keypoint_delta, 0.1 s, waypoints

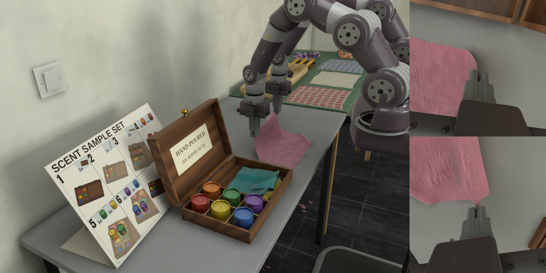R 269 549 1308, -1 100 -2, -86 0 52, 2. L 148 547 1097, 0 100 -1, -86 1 52, 2. Base. Camera 650, -3 45 89, 100 6 0

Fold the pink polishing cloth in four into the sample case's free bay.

R490515506499501501499501501 L490516506495500504503501499 B501500500
